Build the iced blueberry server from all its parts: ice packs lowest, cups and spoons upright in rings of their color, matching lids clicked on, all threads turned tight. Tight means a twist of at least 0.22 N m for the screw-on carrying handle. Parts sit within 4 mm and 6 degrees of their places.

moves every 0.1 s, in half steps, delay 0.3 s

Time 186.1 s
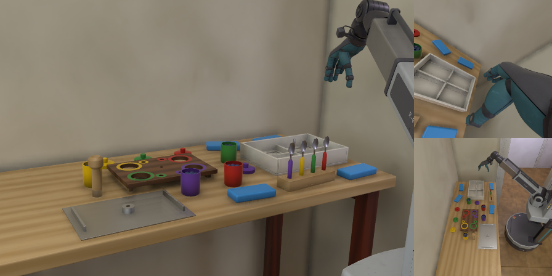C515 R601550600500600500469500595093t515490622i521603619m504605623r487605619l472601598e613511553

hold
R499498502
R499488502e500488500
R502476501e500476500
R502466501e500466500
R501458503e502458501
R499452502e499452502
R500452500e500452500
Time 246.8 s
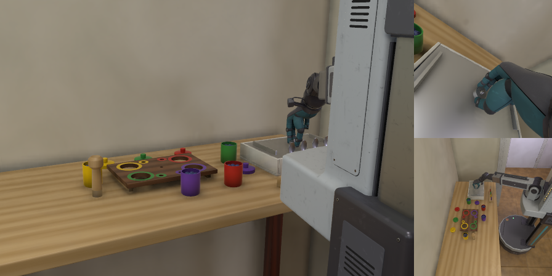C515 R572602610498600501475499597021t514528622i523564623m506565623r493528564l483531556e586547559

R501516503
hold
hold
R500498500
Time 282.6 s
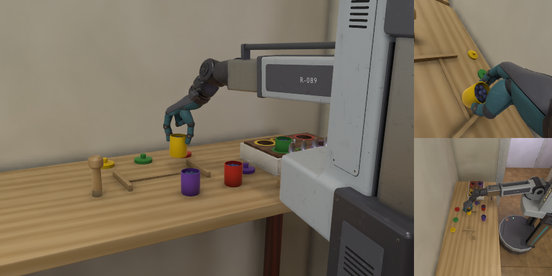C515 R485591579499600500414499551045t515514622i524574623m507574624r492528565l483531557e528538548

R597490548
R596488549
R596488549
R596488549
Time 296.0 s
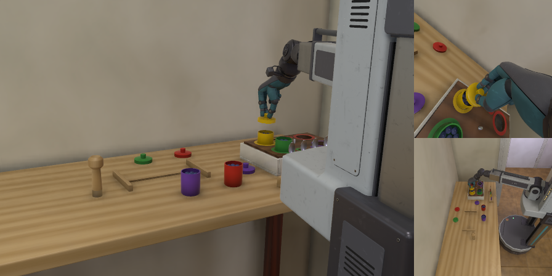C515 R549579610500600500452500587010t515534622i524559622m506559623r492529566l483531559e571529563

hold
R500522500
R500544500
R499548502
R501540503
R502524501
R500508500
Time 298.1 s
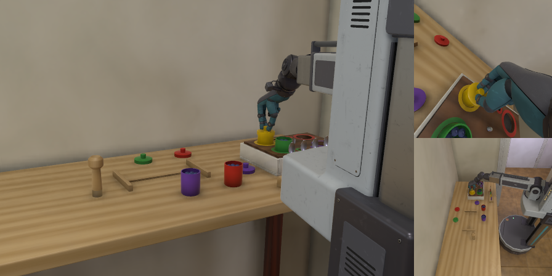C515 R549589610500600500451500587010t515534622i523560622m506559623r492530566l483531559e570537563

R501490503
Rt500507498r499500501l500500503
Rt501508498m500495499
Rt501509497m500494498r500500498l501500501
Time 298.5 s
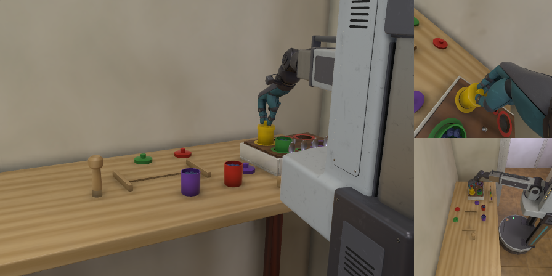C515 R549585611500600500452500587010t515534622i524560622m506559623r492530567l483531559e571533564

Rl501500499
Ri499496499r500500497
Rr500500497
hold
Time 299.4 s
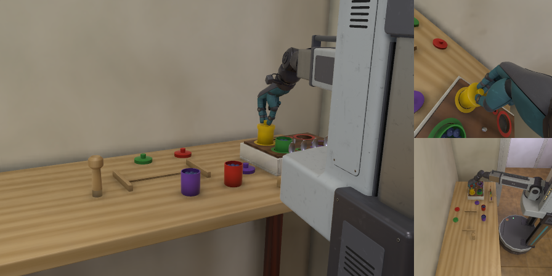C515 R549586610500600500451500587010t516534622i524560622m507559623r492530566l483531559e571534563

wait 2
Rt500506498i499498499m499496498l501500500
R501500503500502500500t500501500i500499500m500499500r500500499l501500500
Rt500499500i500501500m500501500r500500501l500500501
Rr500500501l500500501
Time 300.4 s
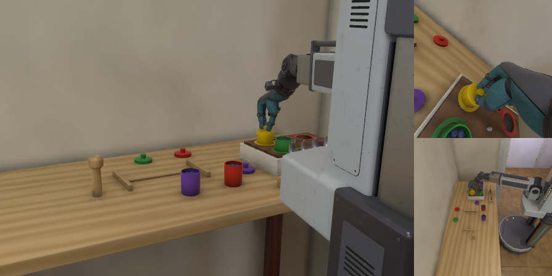C515 R549589610500600500452500588013t516533622i524561622m507560624r492529567l482530559e570537563

Rt499494500i500508501l501500505
Rl500501508
R500498500m500501500r499501503
R496478500i500499500r499501503l500501505
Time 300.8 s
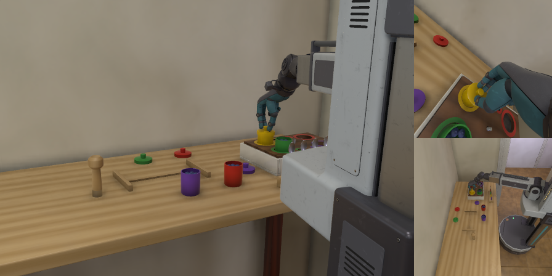C515 R549589610500600500452500588026t516527622i524568623m507568623r492529569l482530562e570537563

R482460499i499500500m500501500r499501503l500502505
R449470496m500501500r500501503l501501502
R418494494i500501500r500501503l501501502
R400510493l501501502
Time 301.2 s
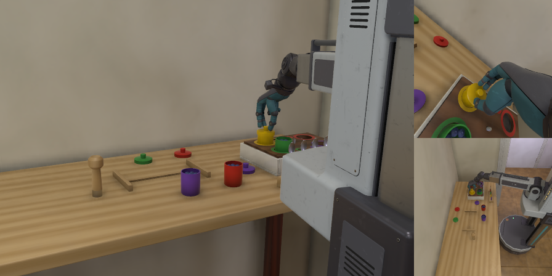C515 R548586610500600500452500588029t515525622i524570623m507569623r492530573l482531567e569533563

R396516492r500500502
R396520492
R398522491
R398520491
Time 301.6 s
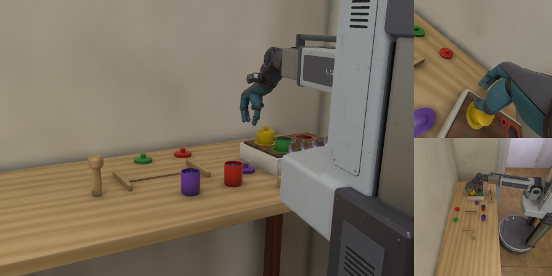C515 R530585608500600500452500588030t515525622i524570623m507570623r492532577l482532570e552534562

R398520491
R398522491
R398522491
R398520491
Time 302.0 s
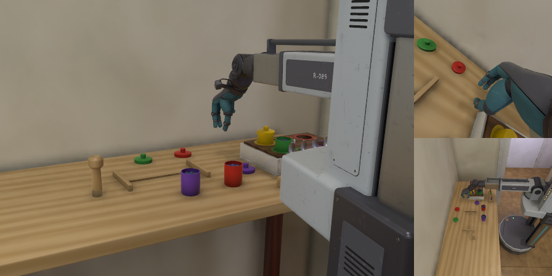C515 R507589606500600500452500588030t515525622i524570623m507570623r492531578l482532570e532538561

R400520493499498502500
R400522493
R398524491
R401528491
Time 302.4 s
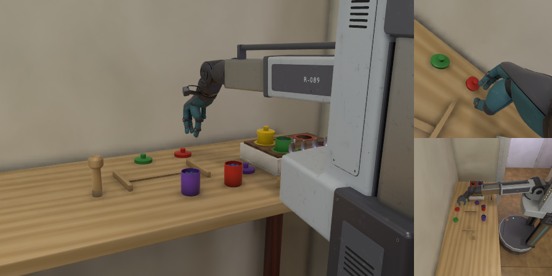C515 R484594603500600500452500588030t515525622i524570623m507570623r492531578l482532570e512542560

R405530493
R418530494
R439528494
R467518497
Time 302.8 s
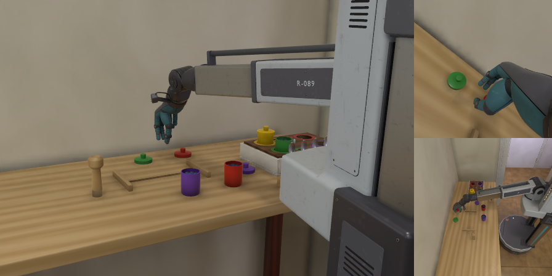C515 R462600601500600500452500588030t515525622i524570623m507570623r492531578l482532570e492547560

hold
hold
R503500502
hold
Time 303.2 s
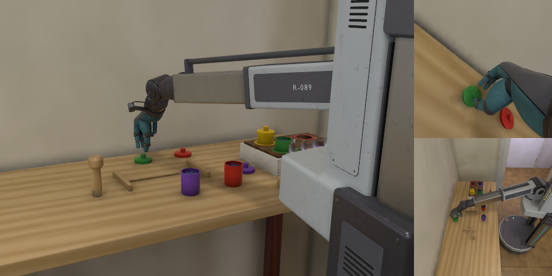C515 R450605600500600500452500588030t515525622i524570623m507570623r492531578l482532570e484551560

hold
R503498502
hold
hold
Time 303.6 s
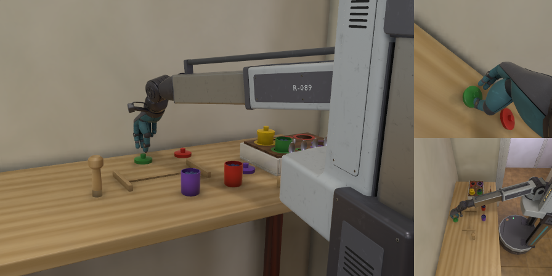C515 R450605600500600500452500588030t515525622i524570623m507570623r492531578l482532570e485551560

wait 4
R503514502
R503528502t500503500i500497500m500498500
R502530501t500506500i500493500m500495500
R502526501
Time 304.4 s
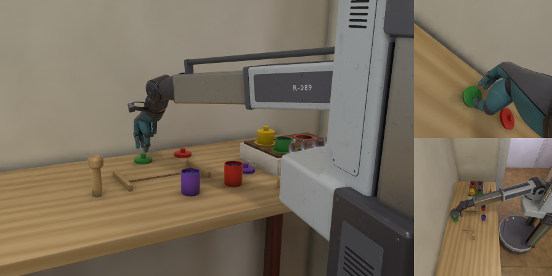C515 R450605600500600500452500588030t515525622i524570623m507570623r492531578l482532570e485552560

R502516501t500505500i500493499m500495500
Rt500505500i500494499m500495500
Rt500505500i500495499m500495500
Rt500506499i500501500m500495500
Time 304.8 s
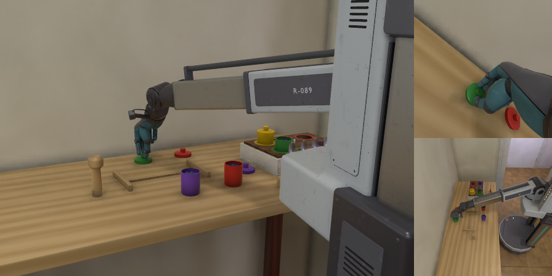C515 R451612600500600500452500588018t515531622i524564623m507565623r492531578l482532570e485556560

Rt500506499m499500500
Rt500501499i499501500m500499499
Rt500505498i499497500m500496498r500499498l501500498
Rm500494498r500499496l501499496
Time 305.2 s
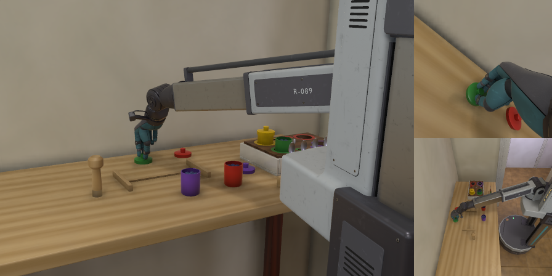C515 R451612600500600500452500588012t515534622i524562623m507561623r492531578l482532570e485556560

Rt500504499i500498500m500496499
Rr500499496l501499496
Rr500499496l501499496
Rr500499496l501500497
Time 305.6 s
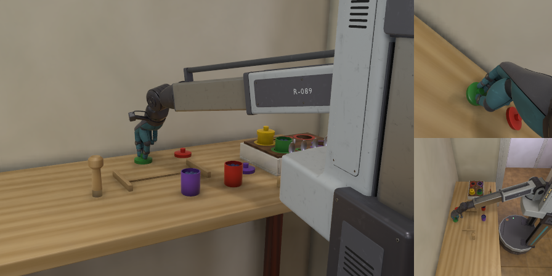C515 R451612600500600500452500588011t515535622i524562623m506561623r492531575l482531567e485557560

R503496502
R519478499500496500500r500500497l501500499
R539460497500494500500
R568456495500492500500
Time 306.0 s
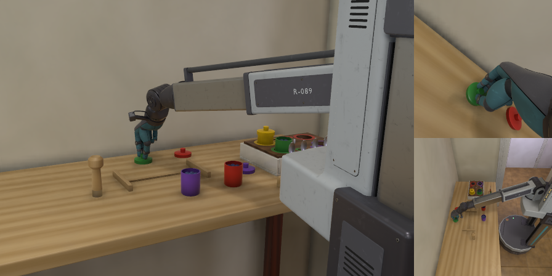C515 R451611600500600500451500587011t515535622i524562623m507561623r492530571l483531563e485556560

R589462494500488500500
R597466492500486500500
R600468491500486500500t500506498i499497499m500496498r500500498
R600472491500488500500t500507498r500500497l501500499
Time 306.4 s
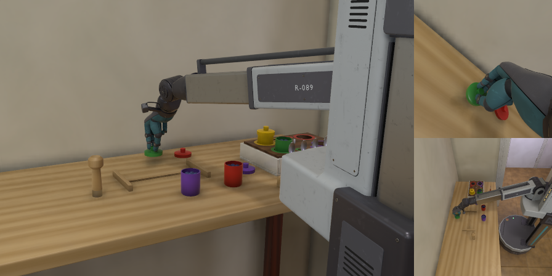C515 R467602599500600500445500583011t515535622i524562623m507561623r492530570l483531562e499549559

R602472492500488500500i499495499m500497499r500500496
R600472491498486499500t501507498l501500498
R600472491498486499500r499500496
R601472494498486499500
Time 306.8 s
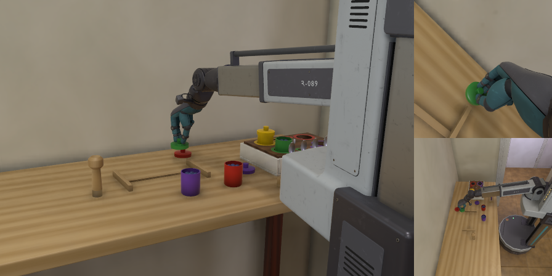C515 R486596597499600501438499578010t515536622i524562623m507559622r492530569l483531561e521543557

R601474494499486497500
R599472493501488498500
R600472491500488500500
R602474492498486499500
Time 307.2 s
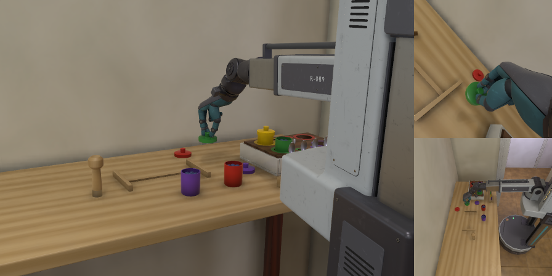C515 R508590595500600500429500571010t515536622i524562623m507559622r492529567l483531559e541538555

R601474494498486499500
R599474493498486499500
R600474491498488499500
R602478492499488497500
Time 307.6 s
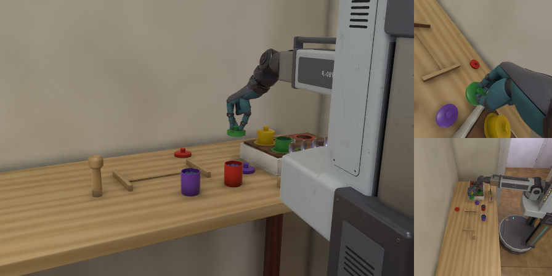C515 R530584593499600500423499563010t515536622i524562623m507559622r492529567l483531559e561533554

R599482493499486497500
R586492495498488499500
R569500497498492499500
R539504500
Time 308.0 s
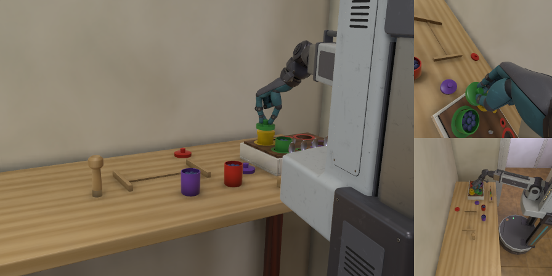C515 R552579591500600501417499555010t515536622i524562623m507559622r492529567l483531559e580528554

R512502503500498500500
hold
hold
hold
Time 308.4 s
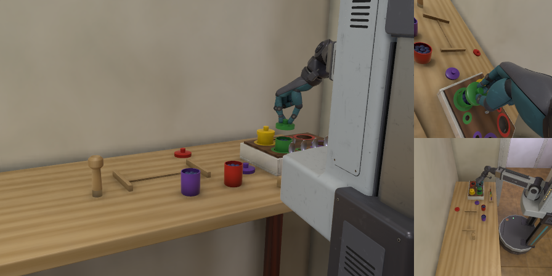C515 R562579590499600500414499552010t515536622i524562623m507559622r492529567l483531559e588529554

R500500500
hold
R498500499
hold
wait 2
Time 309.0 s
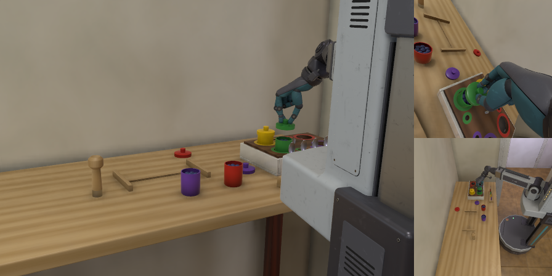C515 R561579590499600500414499552010t515536622i524562623m507559622r492529567l483531559e588529554

hold
hold
Rt502507498m500499500l501500500
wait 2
R500524504
R500544504
R500548504
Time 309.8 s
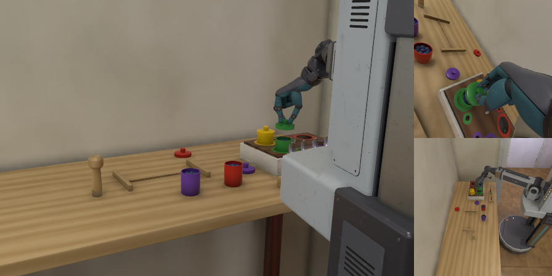C515 R561579590499600500414499552010t515535622i524562623m507559623r492529566l483530559e588529554

R499542502
R499526502
hold
hold
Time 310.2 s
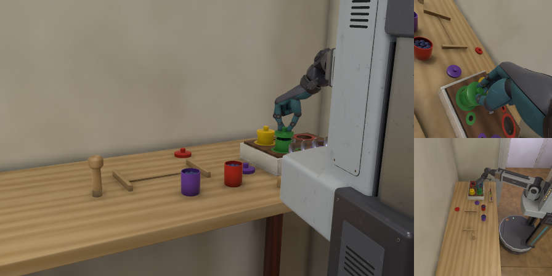C515 R561588590499600500414499551010t515535622i524562623m507559623r492529566l483530559e588536554

R501510503
R501516503
R501520503
R499524502t501507498i499496499m499497499r500500498
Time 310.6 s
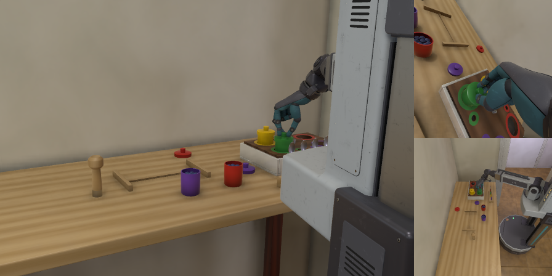C515 R561589590500600500414499551010t515536622i524562623m507559623r492529566l483530559e588537554

R499526502
R499524502
R500512504
R500496504
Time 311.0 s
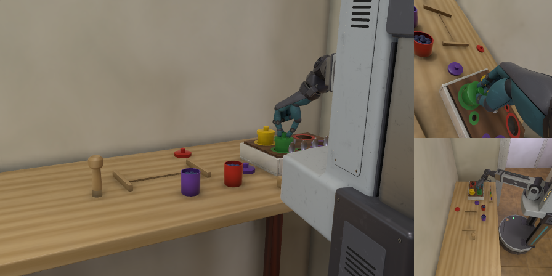C515 R561590590500600500414499552010t515536621i524563623m506559622r492529566l483530559e588538555

R500480504500500500500
R499466506
R498474503
R499490502
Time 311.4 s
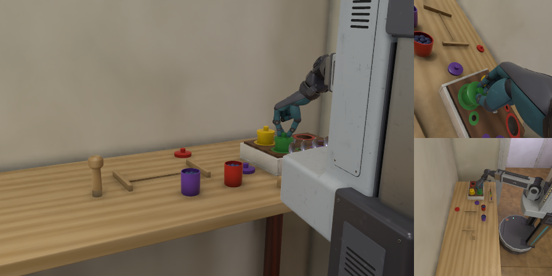C515 R561588591500600500414500551009t515536622i523563623m506559623r492529566l483530559e588536555

hold
hold
hold
hold
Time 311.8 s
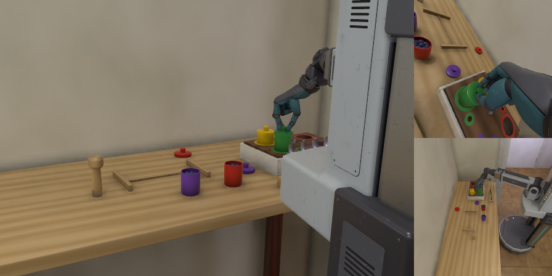C515 R561585591500600500414500551009t515536622i523563623m506559623r492529566l483530559e587533555

R501500503
R500500504
hold
hold
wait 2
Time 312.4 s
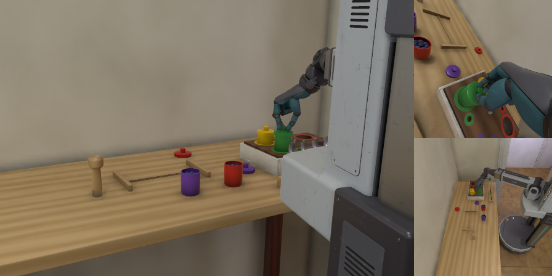C515 R561585591500600500414500551009t515536622i524563623m506559623r492529566l483530559e588533555

hold
hold
R503518499
R502534497t500507497
R502524497
R501508498
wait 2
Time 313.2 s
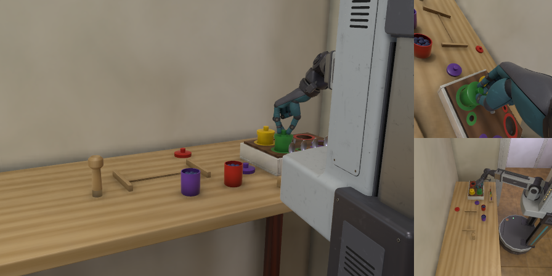C515 R561589591500600500414500551009t515536622i524563623m506558623r492529566l483530559e588537555

R501500503t500505498i500497499m500499499l500500501
R501500503500502500500t500502500i500499500m500499500r500500499l500500501
Rt500499500i500501500m500501500r500500501l501500500
Rr500500501l501500500
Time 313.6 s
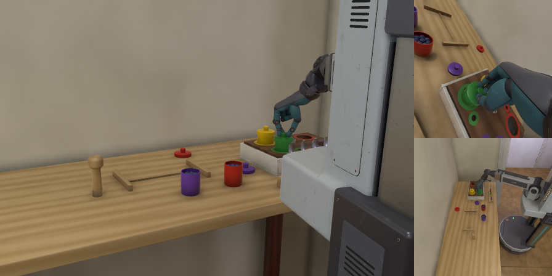C515 R561589590500600500414500551009t514536621i524563623m506558622r492529566l483530559e588537554

Rt500499500i500501500m500501500r500500499
Rt500499500i500501500m500501500r500500499
Rt500497500i500503500m500504500
Rt500492500i500507500m500510500r500500503l500500502
Rt501492500i500506500m500509500r499501507l500501506
Ri500503500m500506500l500500505
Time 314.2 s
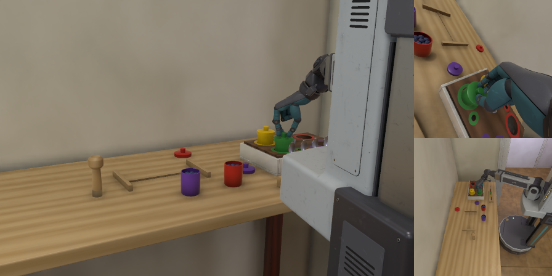C515 R561589591500600500415500552014t514534622i524565623m506561623r492529566l483530558e588537554

R499498502r499502505l500502508
R493480500500504500500i500498500r500501503
R484462500500510500500t500498500i500501500m501502500r500501503l500501505
R463468499500522500500t500494500i500504500m501505500r500500502l500501504
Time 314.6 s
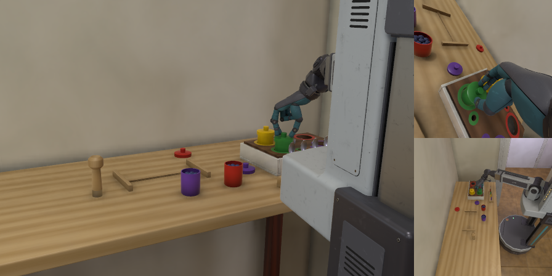C515 R561589591500600500415500552028t515526622i524570623m506569623r492530573l482531564e588537554

R444484500499532502500t500491500i500508500m500508500r500500502
R433496500499536502500t500489500i500510500m500510500r500500502
R428502497500536500500t500488500i500511500m500511500
R425506493500536500500t500488500i500512500m500511500
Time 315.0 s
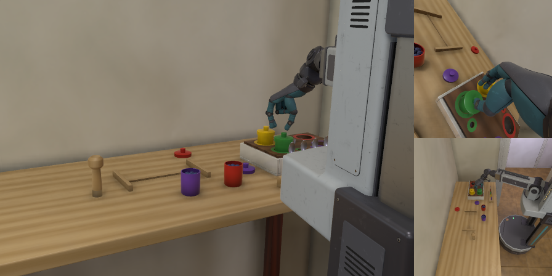C515 R552583590500600500426500567040t515520622i524575623m506575623r492531577l482532569e580532550

R424508491502536501500m500508500
R422510487502538501500
R419510480499538502500
R419510471499536502500
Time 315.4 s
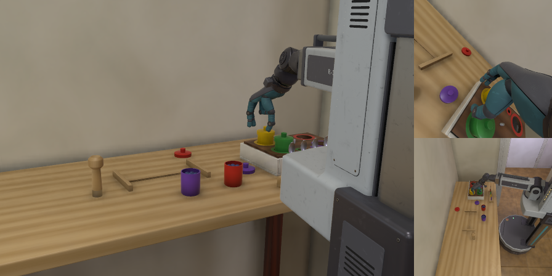C515 R537584589500600500445500583064t515508622i524587623m506587623r492531578l482532570e563533544

R422510463500536500500
R425510454500536500500
R429510447499538502500
R438512440499538502500
